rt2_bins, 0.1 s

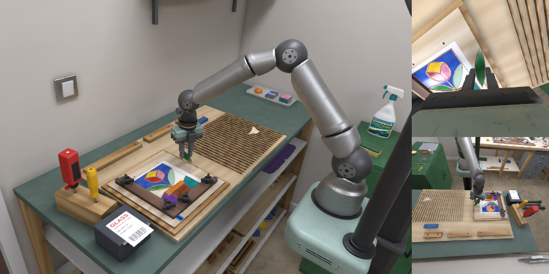R 577 145 95, 0 0 -100, -41 -91 1, 24. Base. Camera -21 929 762, 47 -72 -51, -80 -59 8

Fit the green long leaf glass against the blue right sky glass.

0 127 140 122 128 128 107 255 128 128 128
